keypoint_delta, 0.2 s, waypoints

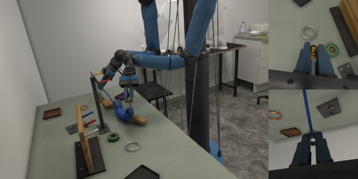R -265 427 1205, -66 73 -15, 22 0 -97, 15. L -85 429 967, -11 73 -68, -99 0 16, 15. Base. Camera 622, -5 36 93, 99 13 0

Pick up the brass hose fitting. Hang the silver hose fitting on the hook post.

R519492500489484474484484503 L506491507489485492461485490 B500500500
